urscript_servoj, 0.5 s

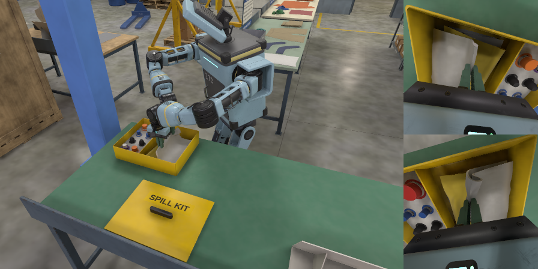R joints 99 6 -111 96 87 -69 48, 371 29 111, -1 0 -100, -68 73 1, 4. L joints 94 26 -105 91 -95 73 109, 467 117 109, -1 0 -100, 68 -73 0, 5. Torso joints 507. Base. Camera 734 1222 996, -34 -73 -59, -90 43 -1
servoj([1.7237, 0.1017, -1.9343, 1.6730, 1.5134, -1.2091, 0.8308]) # right
rq_move(245) # right
servoj([1.6480, 0.4598, -1.8242, 1.5846, -1.6576, 1.2753, 1.8991]) # left
rq_move(244) # left
set_torso([0.507])
set_base([0.000, 0.000, 0.0000])

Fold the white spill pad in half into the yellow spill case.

servoj([1.6723, 0.1531, -1.9664, 1.6132, 1.4787, -1.1694, 0.7405]) # right
rq_move(248) # right
servoj([1.5879, 0.3353, -1.8219, 1.3901, -1.6636, 1.2442, 1.8371]) # left
rq_move(249) # left
set_base([0.000, 0.000, 0.0001])
